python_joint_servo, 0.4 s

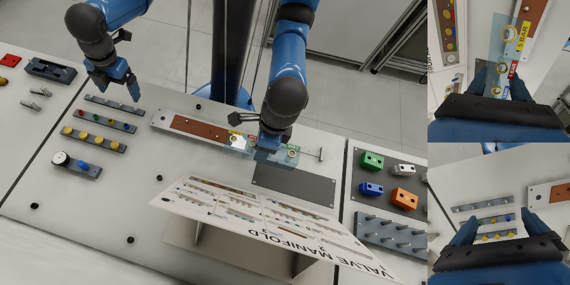R joints -4 2 109 0 -111 4, 438 -194 956, 0 0 -100, 0 100 0, 94. L joints 3 7 101 0 -108 89, 476 237 944, 0 1 -100, -100 -4 0, 50. Torso joints 796. Base. Camera 783 180 1534, -43 -11 -90, -30 95 3
right.servo_j([-0.061, 0.033, 1.910, -0.001, -1.943, 0.062])
right.gripper.move(0.094)
left.servo_j([0.051, 0.124, 1.761, -0.006, -1.880, 1.560])
left.gripper.move(0.050)
torso.move(0.796)
base.move(0.000, 0.000, 0.000)

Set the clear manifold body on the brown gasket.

right.servo_j([-0.060, 0.031, 1.912, 0.000, -1.942, 0.061])
left.servo_j([-0.202, 0.088, 1.813, -0.001, -1.898, 1.795])
left.gripper.move(0.040)
